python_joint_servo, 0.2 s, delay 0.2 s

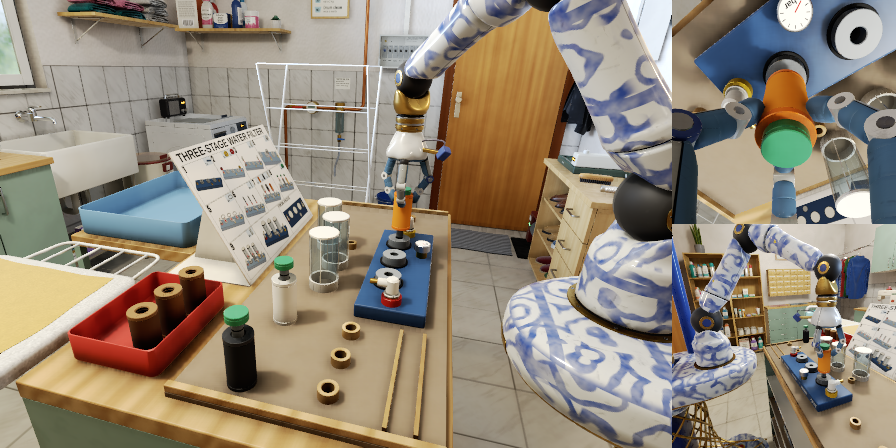R joints -7 29 -50 104 25 59 -81, 435 -230 153, -1 0 -100, 88 48 -1, 34, tips 0 -24 145, 23 13 145, -22 12 145. Torso joints 557. Base. Camera 349 614 422, 26 -89 -37, -96 -28 2
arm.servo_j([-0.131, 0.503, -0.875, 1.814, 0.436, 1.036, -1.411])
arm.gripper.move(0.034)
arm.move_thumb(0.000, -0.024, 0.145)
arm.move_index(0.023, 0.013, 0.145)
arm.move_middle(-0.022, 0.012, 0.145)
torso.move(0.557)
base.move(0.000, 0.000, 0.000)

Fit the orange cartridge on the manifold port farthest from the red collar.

arm.servo_j([-0.126, 0.542, -0.872, 1.839, 0.483, 0.992, -1.448])
arm.gripper.move(0.020)
arm.move_thumb(0.000, -0.005, 0.136)
arm.move_index(-0.003, 0.000, 0.131)
arm.move_middle(0.004, 0.000, 0.131)
